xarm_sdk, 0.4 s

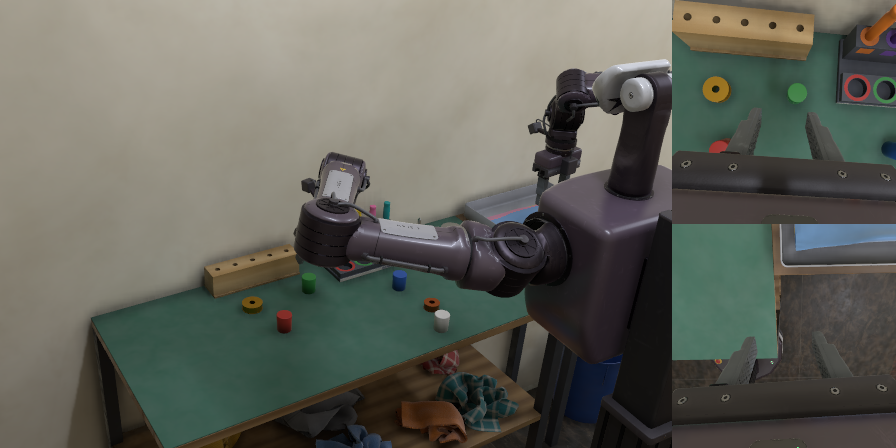R 469 -249 192, 0 0 -100, 12 -99 0, 60. L 558 333 133, 48 2 -87, 5 -100 1, 48. Base. Camera -765 1017 1038, 76 -43 -49, -47 -88 4
right.set_servo_cartesian([469.3, -249.0, 191.7, 179.8, -0.1, 7.0])
right.set_gripper_position(460)
left.set_servo_cartesian([558.0, 333.5, 133.2, 179.7, -29.0, 3.1])
left.set_gripper_position(370)
base.move(0.0, 0.0, 0.0)

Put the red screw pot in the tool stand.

right.set_servo_cartesian([469.1, -248.6, 191.9, 179.8, -0.1, 7.1])
left.set_servo_cartesian([510.4, 404.0, 121.4, 179.6, -26.2, 3.0])
left.set_gripper_position(424)
